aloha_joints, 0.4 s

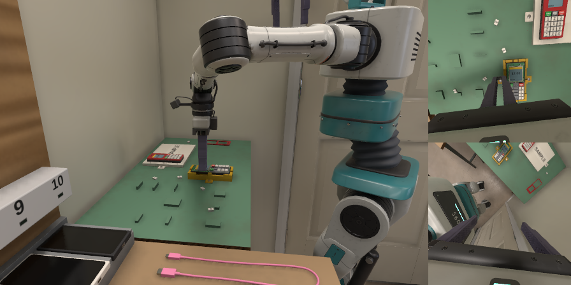R joints 153 7 -106 76 151 -108 0, 313 -27 504, -4 -11 -99, 92 -40 1, 128. L joints 91 68 -109 111 -97 73 -99, 404 339 58, 0 1 -100, 59 -81 -1, 14. Torso joints 389. Base. Camera -126 938 388, 60 -74 -30, -78 -63 0
[1.582, 1.182, -1.905, 1.937, -1.695, 1.275, -1.735, 0.11, 2.665, 0.127, -1.843, 1.334, 2.628, -1.879, -0.006, 1.00, 0.389, 0.000, 0.000, 0.000]

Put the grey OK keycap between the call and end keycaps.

[1.580, 1.052, -1.926, 1.972, -1.703, 1.247, -1.651, 0.09, 2.666, 0.125, -1.842, 1.331, 2.629, -1.881, -0.007, 1.00, 0.388, 0.000, 0.000, 0.000]
